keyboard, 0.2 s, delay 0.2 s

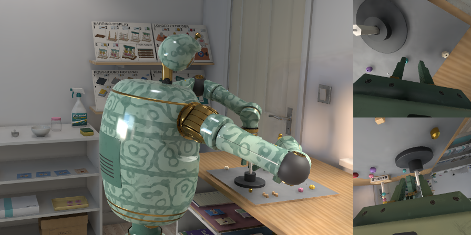R 331 505 1659, -28 56 78, -94 -2 -33, 34. L 305 532 1796, -1 100 0, -51 0 86, 34. Base. Camera 590, 1 19 98, 100 -3 0

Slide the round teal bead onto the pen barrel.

R> d23 f4 w8 k7 e4 l1 L> d2 r1 s1
